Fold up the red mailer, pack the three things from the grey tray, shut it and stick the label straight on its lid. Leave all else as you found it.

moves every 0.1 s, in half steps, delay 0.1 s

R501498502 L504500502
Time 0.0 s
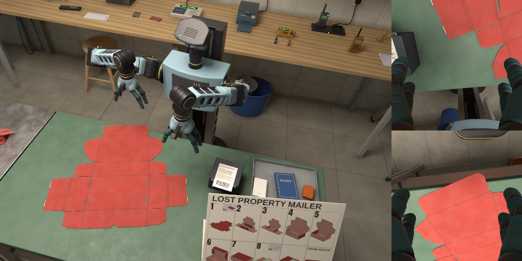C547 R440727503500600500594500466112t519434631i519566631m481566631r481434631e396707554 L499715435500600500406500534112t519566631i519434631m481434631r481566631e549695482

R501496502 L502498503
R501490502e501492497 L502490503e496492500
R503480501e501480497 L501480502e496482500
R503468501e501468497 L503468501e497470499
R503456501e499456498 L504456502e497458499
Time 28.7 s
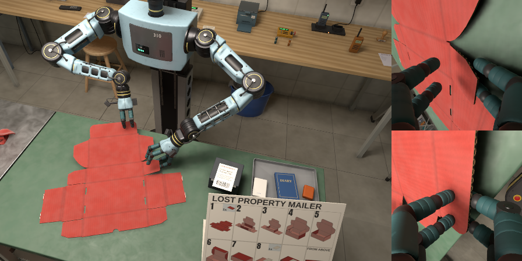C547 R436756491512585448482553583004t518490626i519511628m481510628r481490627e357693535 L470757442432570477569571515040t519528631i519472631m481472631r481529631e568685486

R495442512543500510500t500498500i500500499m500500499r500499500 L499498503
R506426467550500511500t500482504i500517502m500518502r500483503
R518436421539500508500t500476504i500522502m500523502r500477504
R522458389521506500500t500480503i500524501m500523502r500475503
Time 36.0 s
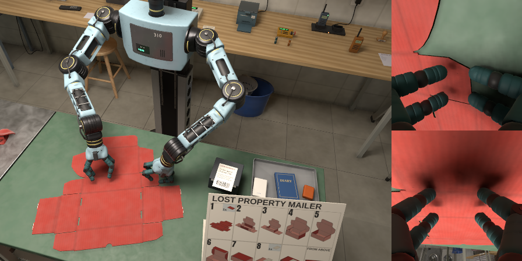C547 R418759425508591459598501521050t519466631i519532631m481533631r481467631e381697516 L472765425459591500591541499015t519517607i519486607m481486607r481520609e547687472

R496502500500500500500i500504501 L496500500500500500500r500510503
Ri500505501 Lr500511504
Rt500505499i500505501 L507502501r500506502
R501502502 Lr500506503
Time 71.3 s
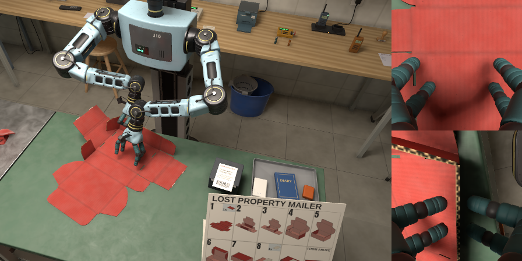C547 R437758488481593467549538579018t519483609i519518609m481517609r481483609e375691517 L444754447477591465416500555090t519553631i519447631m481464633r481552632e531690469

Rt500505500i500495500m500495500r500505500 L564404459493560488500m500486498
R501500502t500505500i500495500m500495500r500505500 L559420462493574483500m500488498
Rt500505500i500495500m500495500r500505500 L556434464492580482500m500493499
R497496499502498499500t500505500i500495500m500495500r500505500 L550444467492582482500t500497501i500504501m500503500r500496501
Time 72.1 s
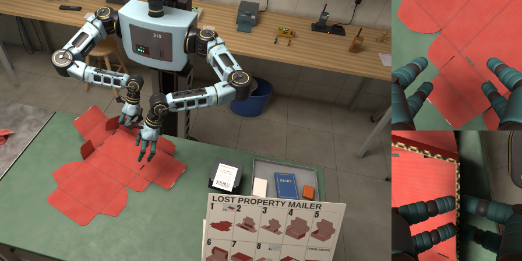C547 R437755487484594471548533581000t519493610i519509611m481508610r481492610e373690518 L463731435470593479482516597073t519545632i519456632m481459632r481543632e551675471

R471434473537490479500t500510489i500484483m500485484r500515485 L529476465485584486500t500495500i500508500m500506500r500492500e505484502
R467430466538488478500t500511490i500483484m500484485r500516485 L521486460482582489500t500501497i500497496m500496496r500503496
R463428463540488477500t500510492r500515487 L515496457479582491500t500497500i500504500m500504500r500496500
R463428463538486478500i500484486m500485487r500514488 L508506454478582494500t500490499i500514498m500514498r500486498
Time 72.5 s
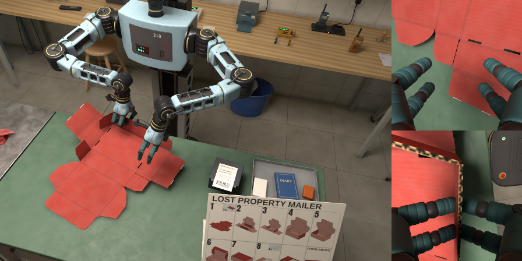C547 R433745483495599490546511588000t519495607i519507608m481507607r481494607e367684520 L468728429469594485529524593064t519541630i519461630m481461630r481538630e553672472

R463428463535484480500 L503516452476582498500t500498492i500500492m500500492r500500492
R467434466528484484500t500509493 L497524449475582500500t500501490i500497490m500497490r500504490
R469444469522484490500e506474490 L491528448473582501500t500502491i500495491m500494491r500506491
R474460474513486495500e509478488 L488532447471582502500t500496493i500501493m500501493r500499493
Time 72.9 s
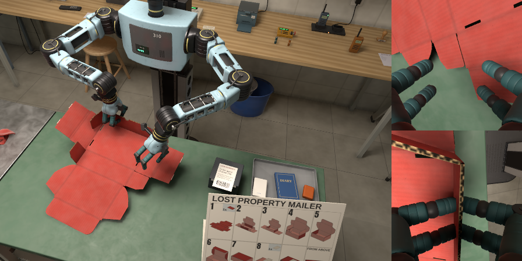C547 R427733477505599510538489592000t519495607i519507608m481506608r481494607e365680521 L468730421464593489567534566057t519537622i519464623m481464623r481536623e551674471

R478476481506488499500 L488534447472582504500t500494494i500505494m500505494r500495494
R484490488 L488536447472582504500t500493494i500506494m500507494r500494494
R491498496 L487534445472582504500t500494495i500506494m500506494r500494494
R496500500500498500500 L488532450474576503500t500496496i500505495m500505495r500495495
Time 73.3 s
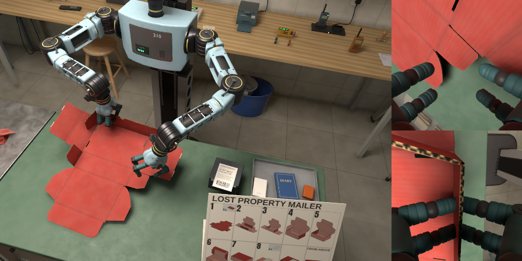C547 R424729474506599514532484593000t519495607i519507608m481506608r481494607e366677519 L466736411458591494588542523045t519530614i519469615m481469615r481531615e545678469

R498500501 L489528456476568502500i500504496r500496496
L491522468481550504500t500496499i500506498m500506498r500494498
L495512482488530502500t500499500i500501500m500501500r500499500
L497504495i500500499m500500499r500501500
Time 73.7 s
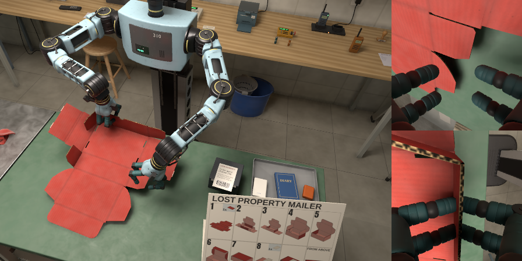C547 R424729473506599515532484594000t519495607i519507608m481506608r481494607e366677519 L465741404455589499588544485034t519525611i519475611m481475611r481525611e535682467

Lt500501500i500499500r500502500
Lm500499500
hold
hold
hold
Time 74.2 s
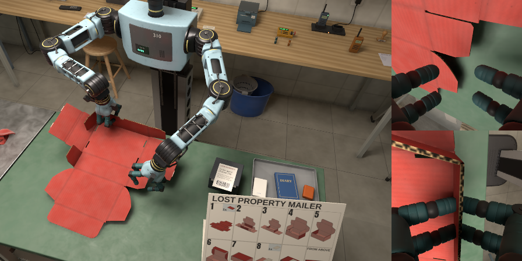C547 R424729473506599515532484594000t519495607i519507608m481507608r481494607e366677519 L464741404455589499588544481036t519526611i519474611m481474611r481527611e533682467

R500498504 L497498504
hold
Rt500509494i500484485m500485486r500514489
hold
L499498503
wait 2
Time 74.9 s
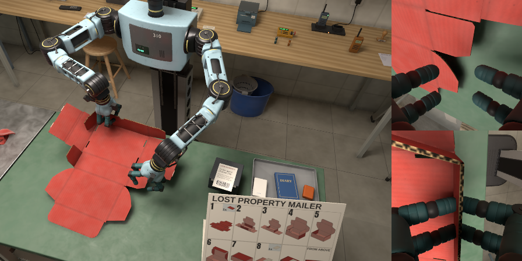C547 R424729474506599515532484594000t519495607i519507608m481506608r481494607e366677519 L464741404455589499588544481036t519526611i519474611m481474611r481527611e533682467

L492516511500494512500t500506504i500493505m500493505r500506505e511510503
L487534519499488523500t500508506i500492506m500492506r500508506
L487556526499488523500i500493505
L488562527
L468550529
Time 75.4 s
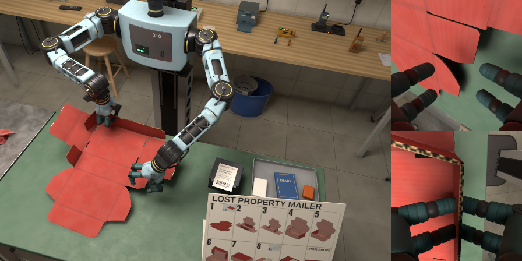C547 R424729474506599515532484594000t519495607i519507608m481506608r481494607e366677519 L462745405447585496584552485050t519533616i519467616m481467616r481533616e537685468

L448524529
L446482519
L457446506
L465422495e477464488
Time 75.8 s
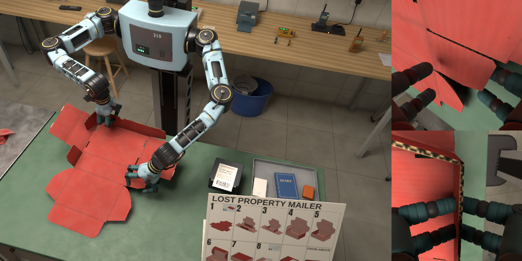C547 R424729474506599515532484594000t519495607i519507608m481506608r481494607e366677519 L456751409445584496583554486052t519534617i519466617m481466617r481534617e535689469

L459414496
L440420504
Ri500484483m500485485 L425436513
L417460524
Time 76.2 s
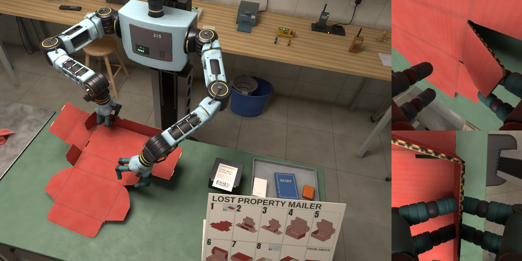C547 R424729474506599514532484593000t519495607i519507608m481506608r481494607e366677520 L449738408445584495583554486052t519535617i519466617m481466617r481534617e531683467

L417482528
L432502529
L449506524
L483488507
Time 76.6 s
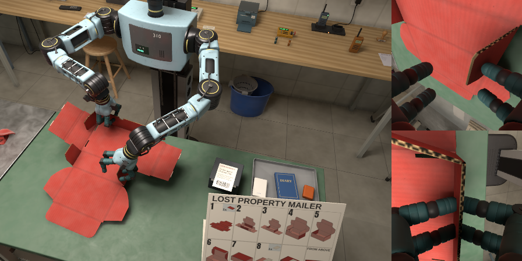C547 R424729474506599514532484593000t519495607i519507608m481506608r481494607e366677520 L436734411445584496583554486052t519535617i519466617m481466617r481534617e522681466

L514460488
L537436472e511470496
L550430474t500502502i500497502m500497502r500502502e522466494
L565442505503504494500t500503502e545470498
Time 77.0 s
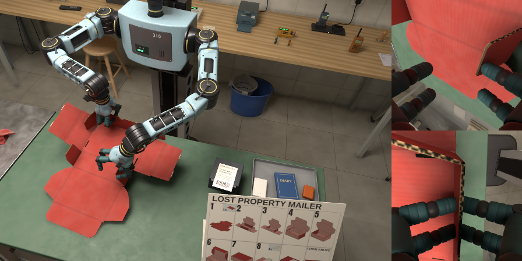C547 R424729474506599515532484593000t519495607i519507608m481506608r481494607e366677519 L435730411445584496583554486052t519534617i519466617m481466617r481534617e522680465

L576458542506508485500t500504504i500496504m500496504r500504504e568474503
L589472572509512479500e582474507
L594478585510514476500t500503505i500496505m500496505r500504505
L596482588511514475500m500497504
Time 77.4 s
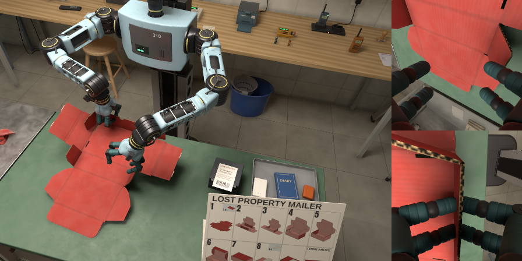C547 R424729474506599515532484594000t519495607i519507608m481506608r481494607e366677519 L446722414450587499586549485061t519539621i519462621m481462620r481538621e532675466

L594482589511514475500t500503505i500497506m500497506r500503506
L594482589513514474500t500502504
L594482589513514474500t500502505i500497506m500497506r500503506
L594482589513514474500t500502504
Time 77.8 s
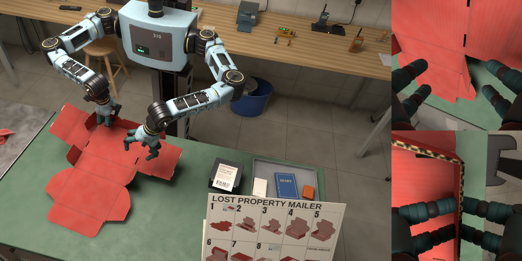C547 R424729474506599515532484594000t519495607i519507608m481506608r481494607e366677519 L462719428462592506590539481068t519542627i519458627m481458626r481542627e546671469

L594482589513514474500i500499503m500499503e559482527
L592484590511514475500e557484532
L588488595510512476500e559484536
L577502599508508482500
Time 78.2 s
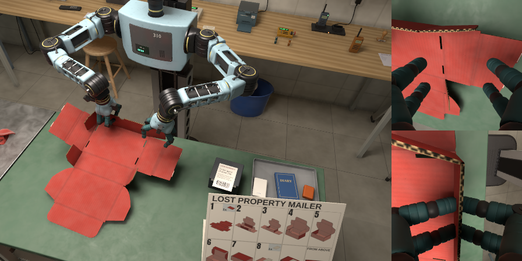C547 R424729474506599515532484594000t519495607i519507608m481506608r481494607e366677519 L477716443475596514593528476072t519544631i519456631m481456631r481544631e557669474

L560520599
L540544576
L520562544
L498556501
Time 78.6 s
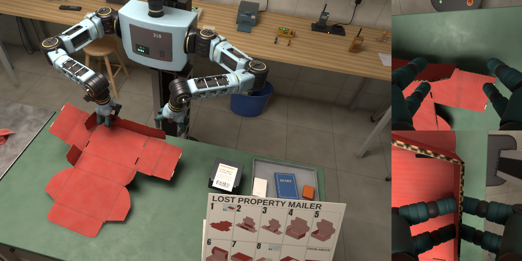C547 R424729474506599515532484594000t519495607i519507608m481506608r481494607e366677519 L488718458482597517594522474072t519544631i519456631m481456631r481544631e567669481

L481538470
L464520456
L452510460
L441504481
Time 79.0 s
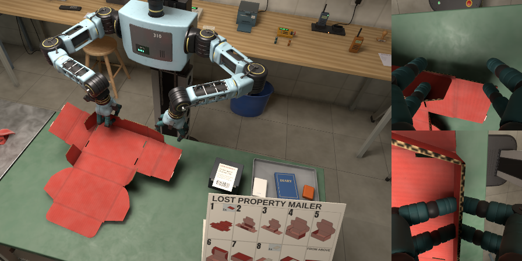C547 R424729473506599515532484593000t519495607i519507608m481506608r481494608e366677519 L487726456483597519594522474072t519544631i519456631m481456631r481544631e564671480

L432500502e444500465
L429500517m500498500e446496469
L430498523m500496500
L438500524
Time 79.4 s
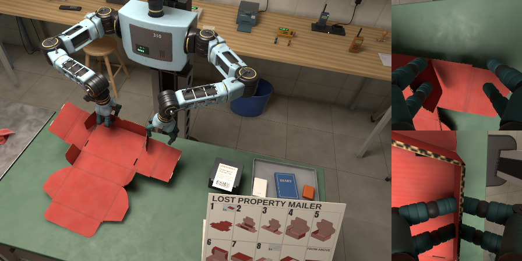C547 R424729474505599515532484593000t519495607i519507608m481506608r481494608e366677519 L477727453483597519594521474072t519544631i519456631m481459631r481544631e556672474

Rt500508495i500483483m500485484 L450498521m500495500
L492498507m500495500
L536496491m500495500
L579494474
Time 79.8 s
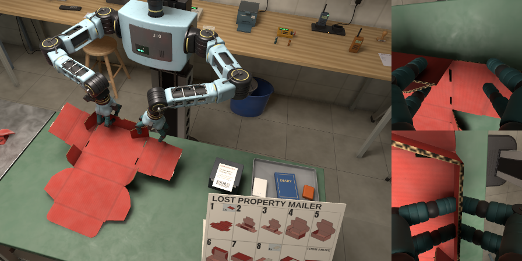C547 R424729474506599515532484594000t519495608i519507608m481506608r481494608e366677519 L468727456483597519594521474072t519544631i519456631m481456631r481544631e550672471

L598496463500500504500t500497496i500502496m500502496r500497496
L590504440500494516500t500494500i500509500m500510500r500490500
L572516416502488531500t500486498i500521497m500522499r500479497
L554524396501484543500t500499496i500502494m500502497r500499494
